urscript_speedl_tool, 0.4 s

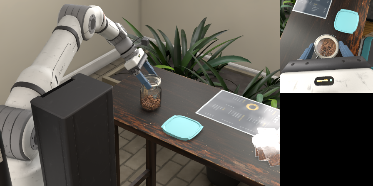R 40 847 1458, 59 79 -17, -27 0 -96, 77. Camera 965, 0 53 85, 100 0 0

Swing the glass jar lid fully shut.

speedl(in_tool([0.000, -0.001, 0.001, 0.00, 0.00, 0.00]), a=5)
rq_move(0)
